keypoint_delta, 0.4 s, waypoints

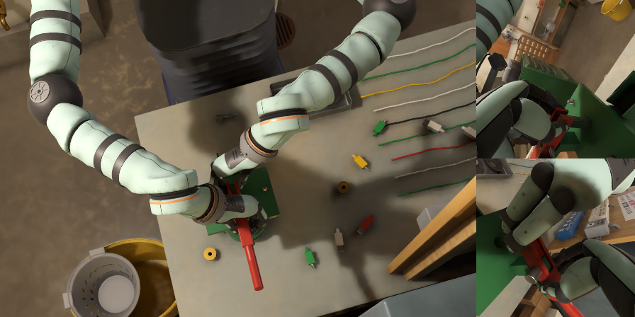R -86 1045 220, 1 95 -32, 96 7 25, 14, tips 14 24 104, 20 51 105, 5 51 105. L -106 1040 293, 1 95 -32, 97 7 24, 11, tips 12 -30 103, 20 -53 106, 6 -53 105. Base. Camera 1303, -9 94 32, 100 9 0

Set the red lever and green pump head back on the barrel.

R500501502513501502486500495t508548463i494472484m499476486 L499501502489498498510500503t508458470i495532481m498528481 B500500500
